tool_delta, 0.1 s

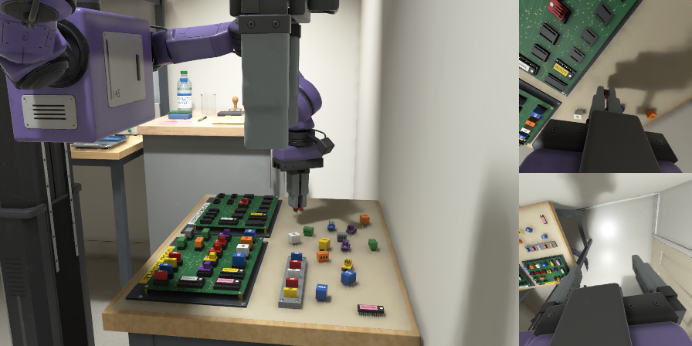R 11 50 366, 0 100 0, -14 0 -99, 94. L 78 305 966, 0 100 0, 93 0 37, 9. Base. Camera 357, 0 24 97, 100 1 0

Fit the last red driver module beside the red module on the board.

R500500500 L518492478500500532491
